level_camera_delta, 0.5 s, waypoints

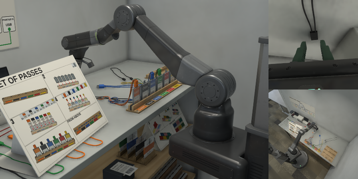R -338 461 1535, -33 94 8, -21 1 -98, 34. Base. Camera 1413, 0 31 95, 100 0 0

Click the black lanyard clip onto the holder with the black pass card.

R497535497499497500500 B500500500
